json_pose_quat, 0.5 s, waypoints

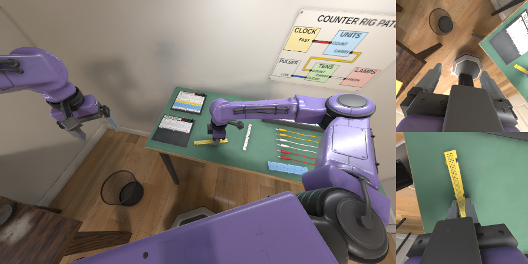R 439 -198 837, 0 0 -100, 98 -19 0, 18. L 460 220 1046, 0 0 -100, 10 -100 0, 94. Camera 120 -19 1419, 55 -15 -82, -27 -96 0
{"right": {"position": [0.439, -0.198, 0.837], "rotation": [0.000, -0.773, -0.635, 0.002], "gripper": 0.018}, "left": {"position": [0.460, 0.220, 1.046], "rotation": [0.000, -0.999, -0.048, 0.000], "gripper": 0.094}}

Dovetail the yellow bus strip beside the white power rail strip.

{"right": {"position": [0.439, -0.199, 0.848], "rotation": [0.000, -0.773, -0.634, 0.002], "gripper": 0.000}}
